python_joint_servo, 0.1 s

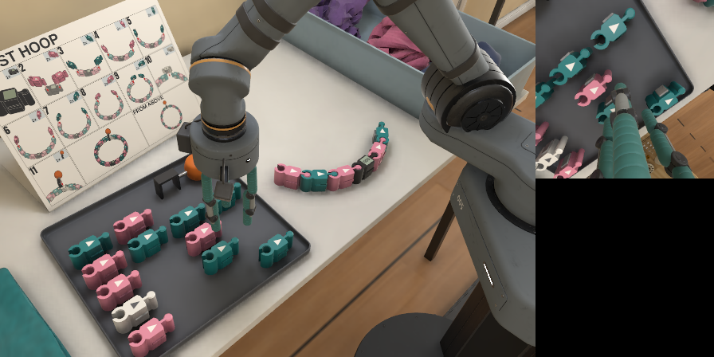R joints 46 -52 33 108 -13 46 42, 521 -75 104, -1 -1 -100, -74 -68 2, 47. Torso joints 738. Base. Camera 493 463 766, -4 -68 -73, -100 3 3
arm.servo_j([0.795, -0.907, 0.570, 1.893, -0.221, 0.807, 0.737])
arm.gripper.move(0.047)
torso.move(0.738)
base.move(0.000, 0.000, 0.000)

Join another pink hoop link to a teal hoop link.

arm.servo_j([0.668, -0.859, 0.631, 1.770, -0.222, 0.867, 0.987])
base.move(0.000, 0.000, 0.001)
